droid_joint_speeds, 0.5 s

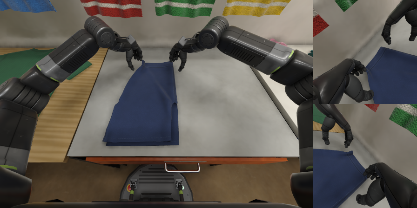R joints 96 37 -83 88 75 -56 30, 621 -98 257, -1 12 -99, 89 45 5, 60, tips 14 9 124, 21 84 125, 4 84 125, -12 85 122, -27 87 109. L joints 83 33 -64 87 64 -67 27, 630 102 256, 0 -13 -99, -91 40 -5, 60, tips 15 -10 124, 21 -84 126, 4 -84 125, -13 -85 122, -28 -87 109. Torso joints 192. Base. Head 0 49. Camera 146 0 630, 54 0 -84, 0 -100 0

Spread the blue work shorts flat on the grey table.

[0.02, -0.39, -0.07, -0.63, 0.00, 0.00, 0.04, 0.37, 0.000, 0.000, 0.000, 0.000, 0.000, 0.000, 0.000, 0.000, 0.000, 0.000, 0.000, 0.000, 0.000, 0.000, 0.000, 0.09, -0.40, -0.05, -0.63, -0.07, 0.03, -0.05, 0.38, 0.000, 0.000, 0.000, 0.000, 0.000, 0.000, 0.000, 0.000, 0.000, 0.000, 0.000, 0.000, 0.000, 0.000, 0.000, 0.000, 0.000, 0.000, 0.000, 0.00, 0.00]
